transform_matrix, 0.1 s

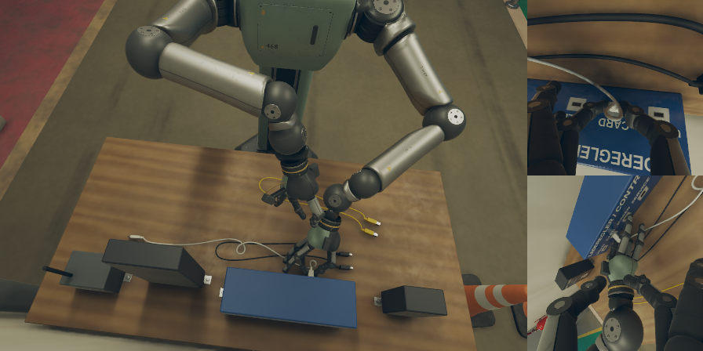R 624 81 1046, 42 32 -85, -60 -60 -53, 22, tips 0 -21 145, 23 99 132, 0 19 147, -23 99 132. L 719 126 864, 71 -16 -68, 15 99 -8, 8, tips 0 12 143, 23 -78 145, 0 -14 146, -23 -78 145. Base. Camera 876 -22 1724, -47 -2 -88, -10 99 2
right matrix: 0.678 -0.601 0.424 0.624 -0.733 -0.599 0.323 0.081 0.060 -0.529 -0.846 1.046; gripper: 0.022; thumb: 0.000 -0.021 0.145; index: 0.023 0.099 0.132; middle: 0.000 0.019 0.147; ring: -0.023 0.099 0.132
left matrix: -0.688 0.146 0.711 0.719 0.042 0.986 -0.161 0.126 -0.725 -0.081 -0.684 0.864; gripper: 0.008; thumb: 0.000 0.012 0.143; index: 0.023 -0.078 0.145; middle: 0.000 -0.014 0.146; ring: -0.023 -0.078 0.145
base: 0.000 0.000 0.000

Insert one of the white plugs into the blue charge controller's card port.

right matrix: 0.678 -0.601 0.423 0.625 -0.733 -0.599 0.323 0.081 0.059 -0.528 -0.847 1.046; index: 0.023 0.103 0.129; middle: 0.000 0.018 0.147; ring: -0.023 0.103 0.129
left matrix: -0.682 0.139 0.718 0.724 0.035 0.987 -0.158 0.126 -0.730 -0.082 -0.678 0.865; gripper: 0.000; thumb: 0.000 -0.020 0.122; middle: 0.000 0.035 0.106; ring: -0.023 -0.078 0.146
